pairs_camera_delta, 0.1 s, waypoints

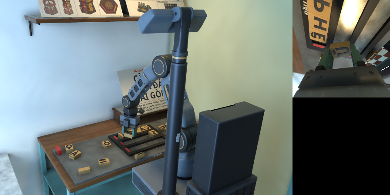R -92 191 1478, -6 92 38, 89 22 -39, 49. Base. Camera 790, 4 -94 -35

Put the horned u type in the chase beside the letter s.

position x=+51 y=-9 z=+37 rotation rx=-0.1 ry=+12.8 rz=+5.8 grip=-9 | base forward=+0 left=+0 turn_left=+0.0
